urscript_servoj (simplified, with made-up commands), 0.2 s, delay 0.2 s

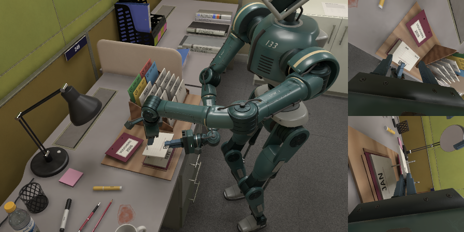R joints 41 -5 -100 58 -37 -87 29, 518 26 85, 97 -21 -13, 11 -7 99, 5. L joints 85 20 -94 59 -78 67 -145, 606 76 229, 8 -34 -94, -3 -94 33, 70. Torso joints 467. Base. Camera 703 883 1047, -18 -72 -67, -96 26 -2
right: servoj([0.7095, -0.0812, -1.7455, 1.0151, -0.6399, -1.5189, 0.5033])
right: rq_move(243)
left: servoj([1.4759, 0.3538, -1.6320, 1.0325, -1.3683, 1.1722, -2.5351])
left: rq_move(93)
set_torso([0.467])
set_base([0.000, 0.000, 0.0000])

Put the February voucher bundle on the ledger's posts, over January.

right: servoj([0.6878, -0.0968, -1.7309, 0.9600, -0.6240, -1.4644, 0.5326])
right: rq_move(254)
set_base([0.000, 0.000, -0.0002])
